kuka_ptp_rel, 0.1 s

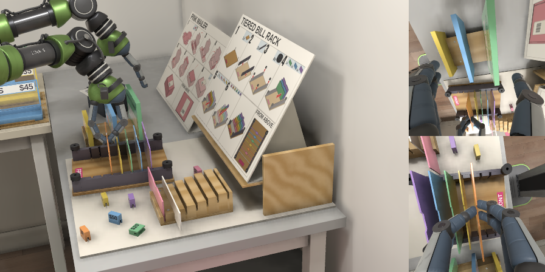R joints -40 15 70 -36 -74 -133, 481 14 108, -14 -28 -95, -99 12 11, 0, tips 0 -7 144, 12 7 146, -12 7 146. L joints 6 3 96 16 -62 154, 551 246 165, 0 0 -100, 96 -28 0, 126, tips 0 75 145, 12 -74 146, -12 -74 147. Torso joints 805. Base. Camera 352 -1324 691, 25 88 -41, 95 -29 -5

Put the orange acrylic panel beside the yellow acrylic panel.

R: PTP_REL {A1 0.03, A2 0.09, A3 -0.26, A4 -0.03, A5 0.15, A6 0.08}
